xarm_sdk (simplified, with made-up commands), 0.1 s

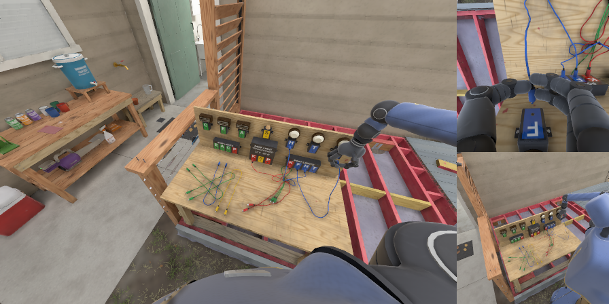R 538 -752 228, 5 -2 -100, 60 80 1, 1, tips 0 -15 158, 15 4 160, -15 14 161. Camera 132 -29 912, 68 -14 -72, -21 -98 -1
arm.set_servo_cartesian([538.3, -751.6, 227.8, 179.2, 3.0, 143.1])
arm.set_gripper_position(5)
arm.move_thumb(0.0, -14.6, 158.4)
arm.move_index(15.2, 3.8, 160.1)
arm.move_middle(-15.2, 13.8, 161.1)

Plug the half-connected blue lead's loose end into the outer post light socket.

arm.set_servo_cartesian([539.6, -752.9, 227.8, 179.2, 3.0, 143.1])
arm.set_gripper_position(0)
arm.move_thumb(0.0, -8.2, 155.7)
arm.move_index(15.2, -0.6, 157.4)
arm.move_middle(-15.2, 6.5, 157.5)
